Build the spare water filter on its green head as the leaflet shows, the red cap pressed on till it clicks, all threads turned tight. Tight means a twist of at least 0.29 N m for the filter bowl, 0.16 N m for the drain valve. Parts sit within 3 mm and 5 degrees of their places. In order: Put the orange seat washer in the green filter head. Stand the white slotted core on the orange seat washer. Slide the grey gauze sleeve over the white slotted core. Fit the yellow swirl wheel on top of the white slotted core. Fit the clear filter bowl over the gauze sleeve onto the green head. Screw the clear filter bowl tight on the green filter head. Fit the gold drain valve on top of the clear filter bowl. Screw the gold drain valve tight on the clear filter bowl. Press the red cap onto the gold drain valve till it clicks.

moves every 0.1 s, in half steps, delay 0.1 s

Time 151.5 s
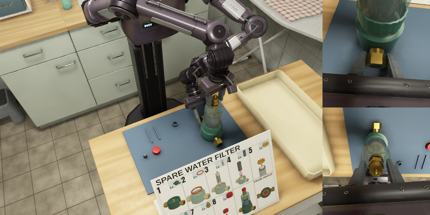C551 R537706418500600500417500444042e466613446 L532756431530564430408500461040e587688508

R496500502500394500500e504506498
R496500502500394500500e502506499
R496498502500394500500e503504501
R496498502502392499500e503504501
R498498501502394499500e503502501
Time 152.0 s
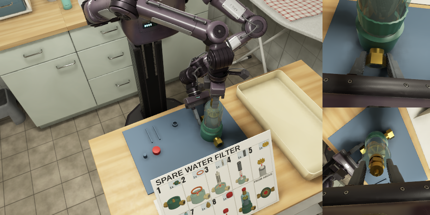C551 R537706418500600500503500400042e466613445 L532756431530564430408500461040e587688508

R498498501499394498500e503502501
R496498502499394498500e504504500
R496500502500394500500e505504502
R498498501500400500500
R497498504500438500500
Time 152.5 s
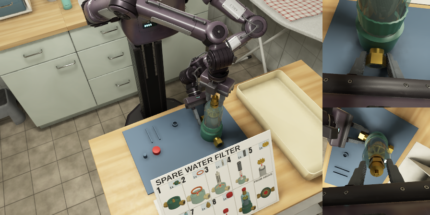C551 R537706418500600500586500448042e466613446 L532756431530564430408500461040e587689508

R495498503500478500500
hold
R496498500500502500478
hold
hold
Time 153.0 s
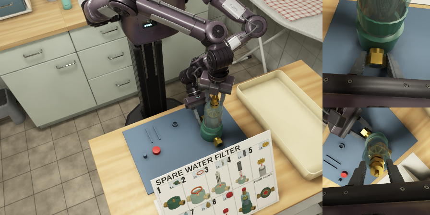C551 R537706418500600500594500465042e466611447 L532756431530564430408500461040e587688508

hold
hold
R496500502
R496500502500506500500
R496500502500544500500
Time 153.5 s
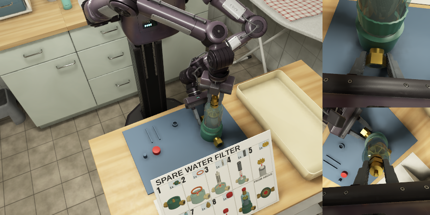C551 R537706418500600500593500464028e467611447 L532756431530564430408500461040e587689508

R496500502500584500500
R496500502500604500500
R496500502499606498500
R496500502500606500500
R496500502500606500500
